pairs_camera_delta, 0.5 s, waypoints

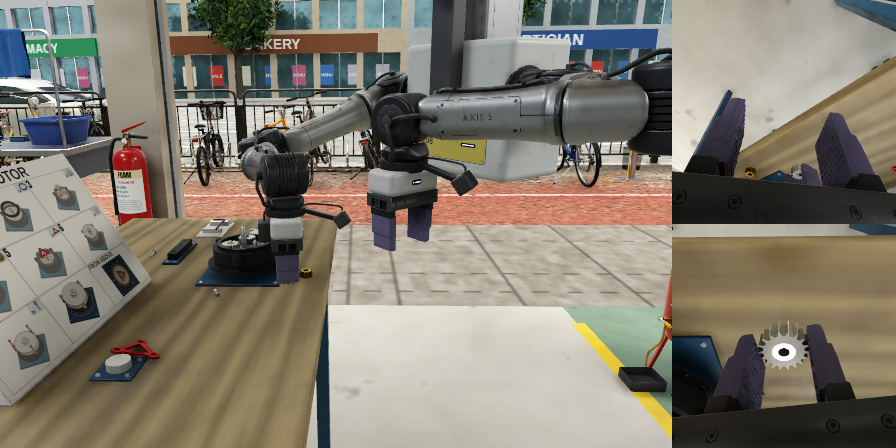R -87 82 916, 1 96 27, 13 26 -95, 38. L 99 18 770, 1 96 27, -79 18 -58, 60. Base. Camera 399, -1 -96 -27

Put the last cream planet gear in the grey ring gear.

R: position x=-73 y=-98 z=+117 rotation rx=+0.6 ry=+26.2 rz=+7.4 grip=-38 | L: position x=+0 y=+0 z=+1 | base forward=+0 left=+0 turn_left=+0.0
